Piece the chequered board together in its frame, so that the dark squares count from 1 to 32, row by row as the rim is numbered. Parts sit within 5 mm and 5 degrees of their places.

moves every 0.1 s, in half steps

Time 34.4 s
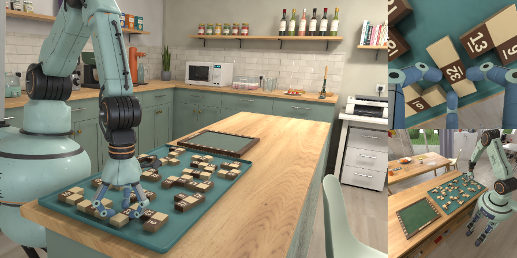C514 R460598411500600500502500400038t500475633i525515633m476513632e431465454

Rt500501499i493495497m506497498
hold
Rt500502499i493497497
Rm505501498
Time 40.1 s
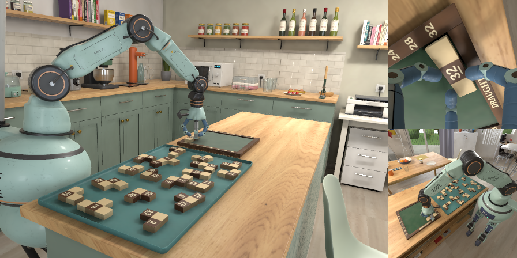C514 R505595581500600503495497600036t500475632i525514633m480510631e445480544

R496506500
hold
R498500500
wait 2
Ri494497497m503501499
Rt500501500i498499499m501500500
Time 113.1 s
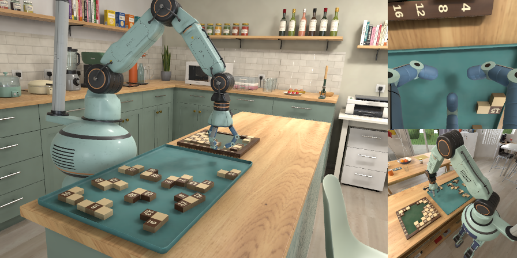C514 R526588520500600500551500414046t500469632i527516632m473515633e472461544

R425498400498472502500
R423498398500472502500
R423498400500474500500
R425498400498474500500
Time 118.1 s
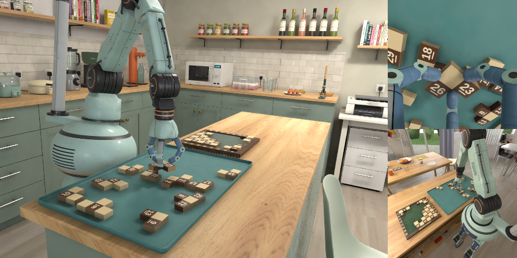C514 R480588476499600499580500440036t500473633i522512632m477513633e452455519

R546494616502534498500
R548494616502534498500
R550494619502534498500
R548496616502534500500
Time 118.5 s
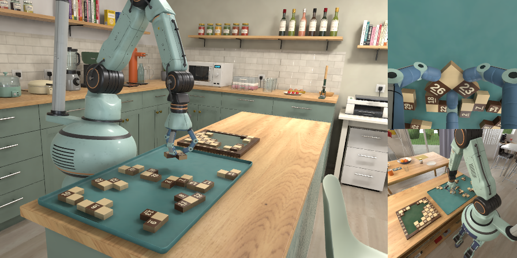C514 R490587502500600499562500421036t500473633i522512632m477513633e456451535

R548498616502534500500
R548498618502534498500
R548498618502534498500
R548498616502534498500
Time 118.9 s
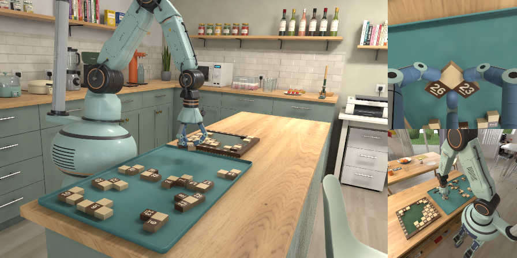C514 R500587527499600499539499408036t500473633i522512632m477513633e459450550

R550498619502534498500
R550500619502532500500
R550502621504534500500
R550504619504534498500
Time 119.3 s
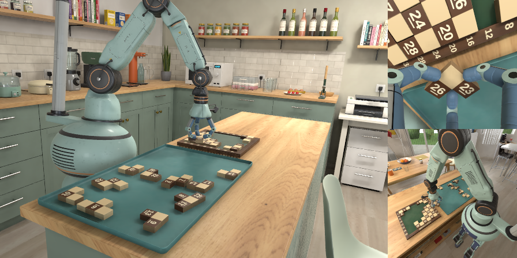C514 R510587553499600499515499401036t500473633i522512632m477513633e461452563

R550504621502534498500i495499498
R548504616502534500500
R545506608502532500500
R540508594502526500500
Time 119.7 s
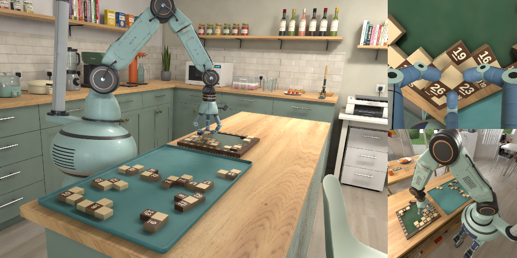C514 R520588578499600499490499401036t500474632i522513632m477513633e465457574

R534510578502522500500
R525510557502516498500
R516510537502510498500
R509508522502506500500
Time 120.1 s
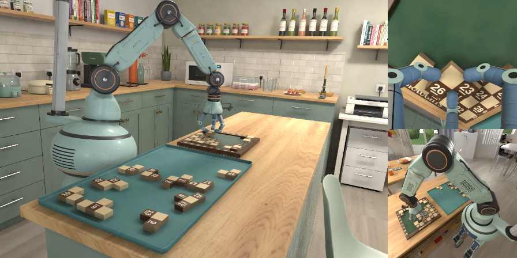C514 R525590591499600500478499403036t500474632i522513632m477513633e469461580

R506504510500504500500
hold
hold
hold
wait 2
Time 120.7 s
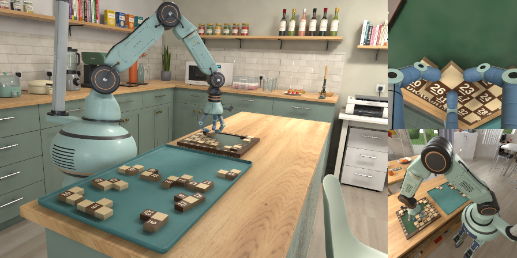C514 R526590593499600500475499403036t500474632i522513632m477513633e470462581

R500504500502498502500
R500508500502498504500
R500508500
R500506500
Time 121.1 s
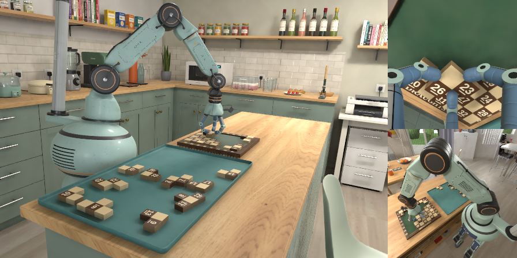C514 R525592593497600500476500403036t500474632i522513632m477513633e471463581

R500504500
R500506500
R500508500
R500510500
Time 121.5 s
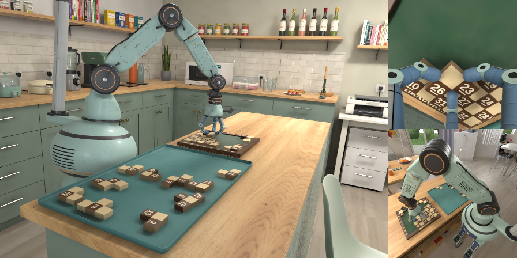C514 R526593593497600500476500403036t500474632i522513632m477513633e471464581

R500510500
R500508500
R498506500
R496504502
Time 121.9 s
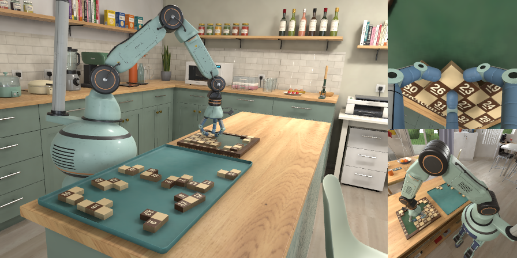C514 R525595593497600500476500403036t500474632i522513632m477513633e472465581

hold
R500500500
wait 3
Rt500502499i498499499m503498498
Rt500499500i499500500m501500500
Rt500498500i502501500m498501500
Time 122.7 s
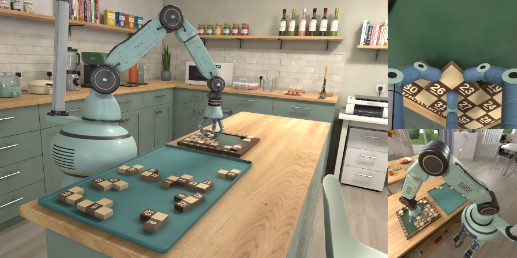C514 R525595593497600500476500403036t500473632i522513632m477513633e472465581

Rt500495500i504502500m496502500
Rt500496500i504503500m496503500
Ri503502500m497502500
Ri502501500
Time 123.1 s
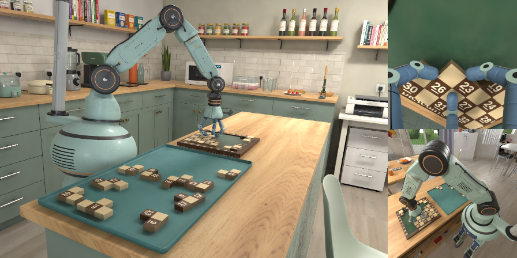C514 R525595593497600500476500403045t500469632i526515633m473515633e472465581

Rm500500499
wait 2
R500492500
R500478500
R493472488500498500500
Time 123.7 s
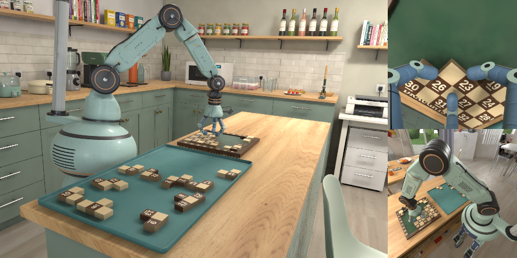C514 R525593593498600500476500403046t500469632i526516633m473515632e471464581

R482476463500496502500
R471480435500492500500
R458484410500488500500
R449488395500486500500
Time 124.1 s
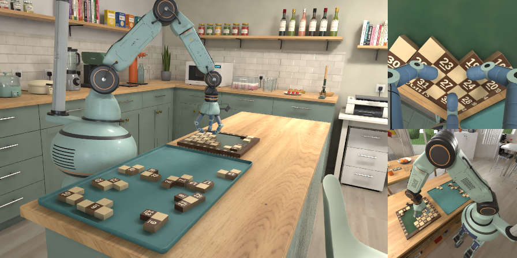C514 R519588580498600501482500402046t500469632i526516633m473515632e466457574

R443492391500486500500
R441494389498486500500
R439496391498486500500
R437498391498486500500
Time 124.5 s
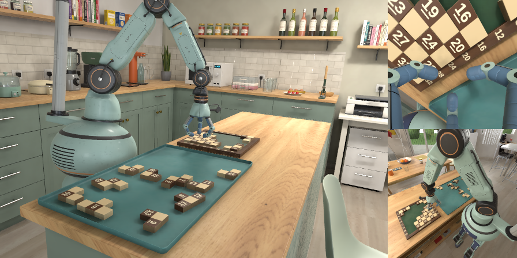C514 R507587556498600501493501400046t500469632i526516633m473515632e460451564

R435498393498486500500
R433500395498484500500
R431502395498484502500
R429502394498486502500
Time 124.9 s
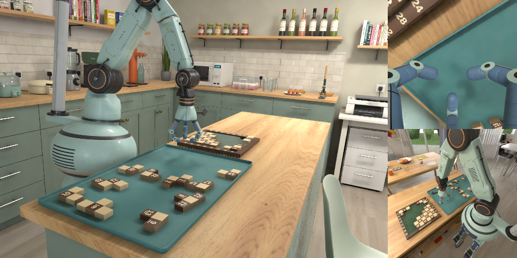C514 R492587533499600501504501400046t500469632i526516633m473515632e455448552

R427502396498486500500
R425504398498486500500
R423506398498486500500
R423508400498486502500
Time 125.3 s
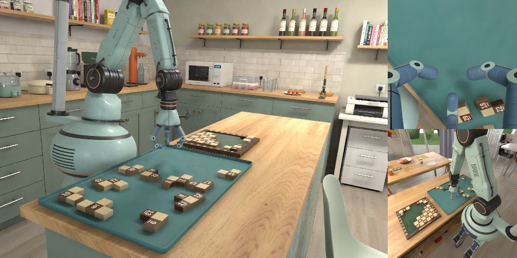C514 R476587511500600501514501401046t500469632i526516633m473515632e450447539

R419510402498484502500
R422512408498486502500
R428512416498488502500
R441512431498490500500
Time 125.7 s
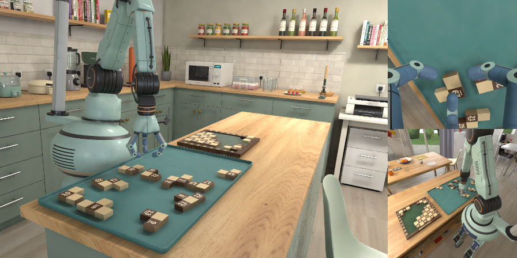C514 R462589493500600501524502403046t500469632i526516633m473515632e444448525

R453514446498492500500
R466514462498494502500
R479512477498496502500
R489510487
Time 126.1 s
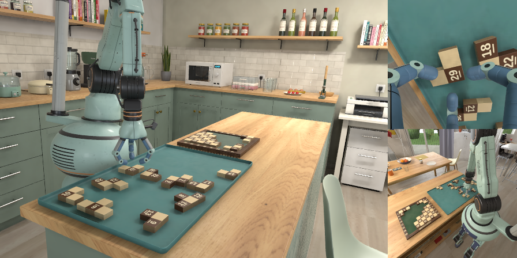C514 R452592482500600501529501404046t500469632i526516633m473515632e441450517

hold
hold
hold
R500512500
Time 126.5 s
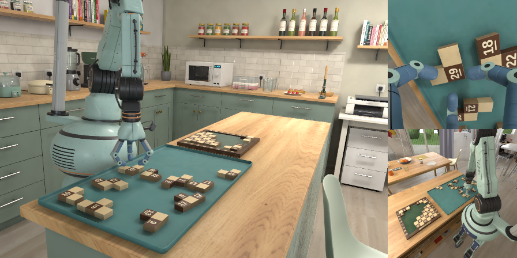C514 R451593482500600500529500404046t500469632i526516633m473515632e441451516

R500522502500498500500
R502524500
R500520500
R500512500
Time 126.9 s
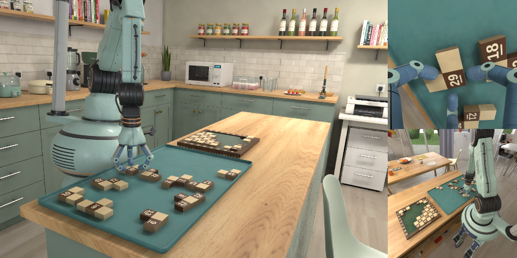C514 R451597482500600500530501405046t500469632i526516633m473515632e443454513

R500506502
R500502500
hold
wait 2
Rt500504500i496497500m504498500
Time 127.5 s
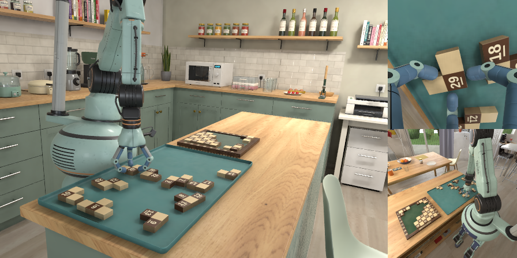C514 R451598482500600500530501405046t500469632i526516633m473515632e443454512

hold
Ri496497500m504498500
Rt500505500i496498500m504498500
Ri496498500m504498500
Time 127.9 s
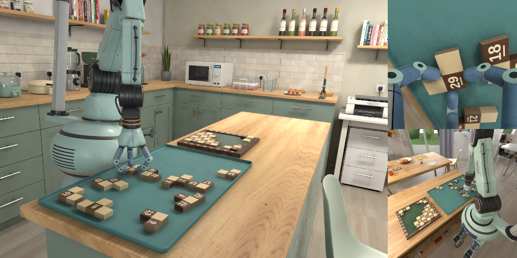C514 R451598482500600500530500405036t500473633i522513633m478513633e443454512

Rt500499500i499500500m500499500
Rt500501499i497497498m503498498
Rt500503498i495496497m505497497
Ri495497497
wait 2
R500482500
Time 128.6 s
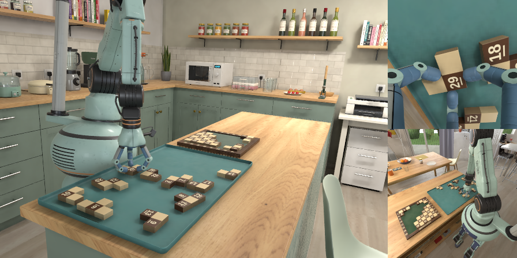C514 R451598482500600500530501405036t500473633i522513633m478513633e443454512

R504464504500498500500
R517466521500486500500
R538476540500470500500
R559482561500454500500
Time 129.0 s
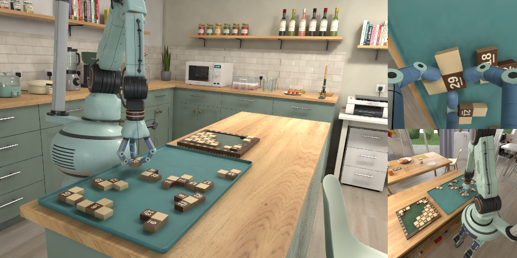C514 R454592485500600500537500407036t500473633i522513633m478513633e443450520

R574484578500440500500
R578486590500434500500
R580488594500432500500
R577490598502430498500
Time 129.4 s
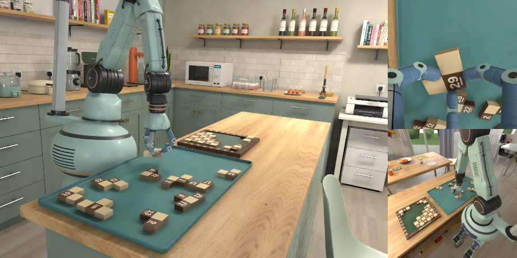C514 R471589505499600499578500437036t500473633i522513633m478513633e449447536

R575492600502430498500
R573494602502428500500
R571494604502428500500
R569494605502428498500
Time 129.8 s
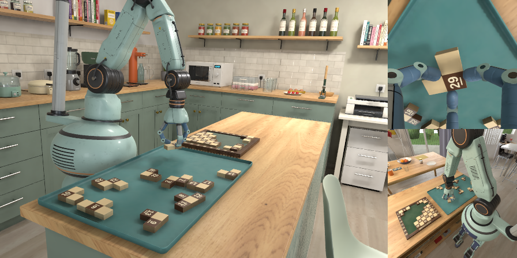C514 R487587527499600499599501486036t500473633i522513633m478513633e454447550

R565496605502430498500
R565496609502428500500
R561496611502428500500
R557498611502430500500
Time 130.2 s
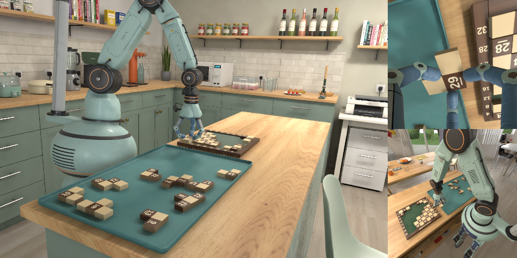C514 R499586547499600499595501532036t500473633i522513633m478513633e457449562

R555500613502428500500
R551500615502428498500
R548500616502428498500
R544502616502430500500
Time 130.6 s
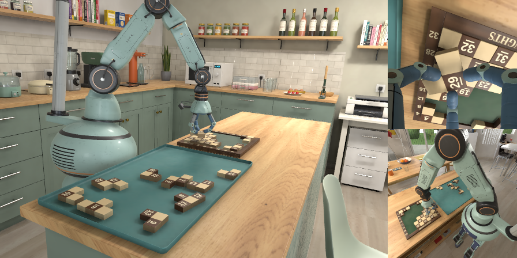C514 R510586572500600499564501576036t500473633i522513633m478513633e460453573

R542504618502430500500
R540504620502430500500i496496497
R535504616502432500500
R529508608502436500500
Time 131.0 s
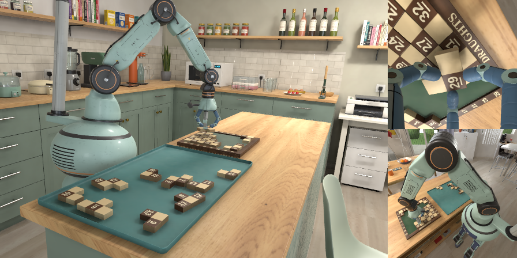C514 R519587601500600499510501599036t500473633i522513633m478513633e464459584

R526508593502446500500
R520508577502456500500
R513510559502466498500
R508510538502478498500
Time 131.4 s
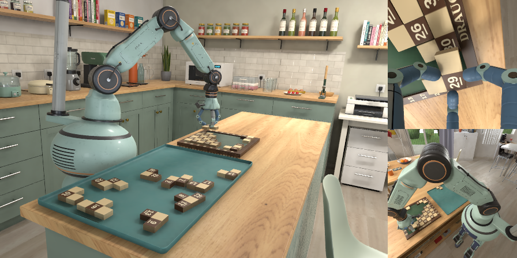C514 R523589618500600500476500597036t500473633i522512633m478513633e467465592

R505510522500488500500
R502506510
hold
Rm503496497
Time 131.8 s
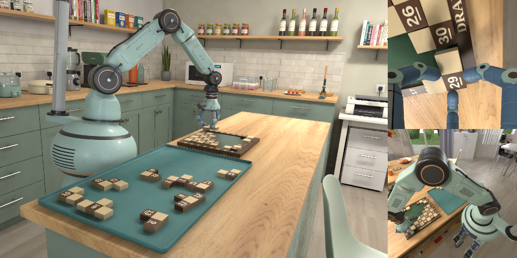C514 R524591621499600499470500596036t500473633i522512633m478513633e468467594

hold
hold
R500504500500500498500
R500508500498498498500
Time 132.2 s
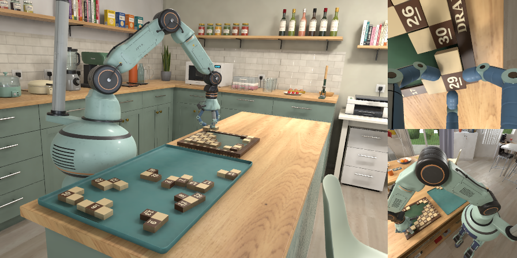C514 R524591621500600500471500596036t500472633i522512632m478513632e468467594

R500508500
R502506500
R500506500
R500506500
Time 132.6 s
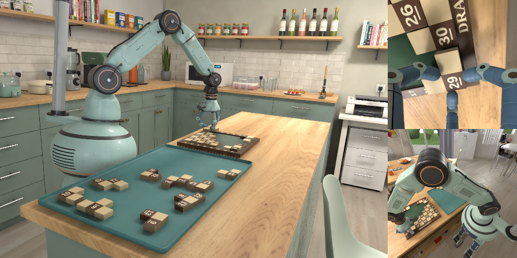C514 R524592621500600499470501595036t500472633i522512632m478513632e468468594

R500508500
R500510500
R500510500
R500510500
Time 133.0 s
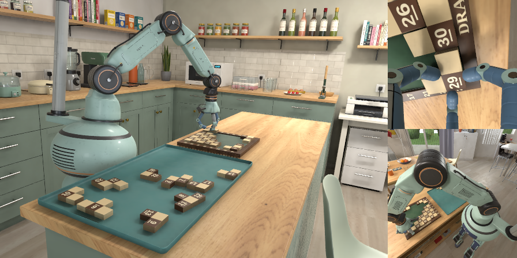C514 R524594621500600499470501595036t500472633i522512632m478513632e469469595

R500508500
R500506500
R498504500
R498504502t500504497i497496498m503497499
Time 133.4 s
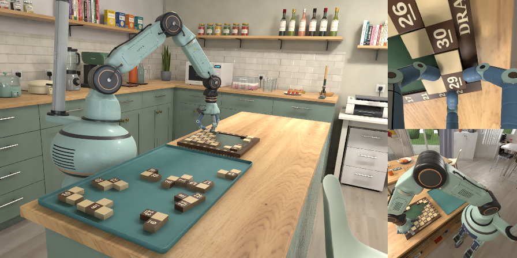C514 R524596621500600499470501595036t500472633i522512632m478513632e470470595

R498502502
hold
hold
Rt500503499i498498499m502498499
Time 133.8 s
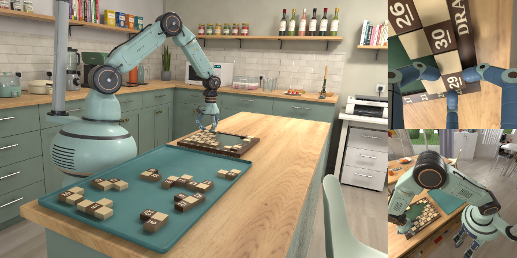C514 R524596621501600499470501595036t500472633i522512633m478512632e470470595

Rt500501500i499499500m501499500
Rt500499500i501501500m499501500
Rt500497500i503502500m497502500
Rt500495500i504503500m495503500
Rt500497500i504503500
Ri503502500
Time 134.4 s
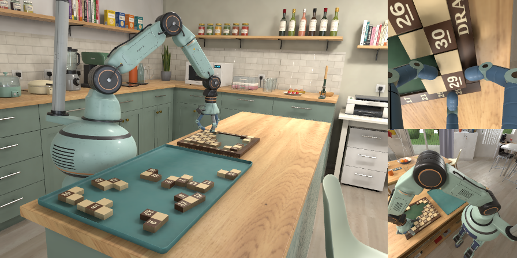C514 R524596621501600499470501595043t500468633i525514633m475514633e470470595

hold
R500498500t500501500
R500486500
R500474496500502500500
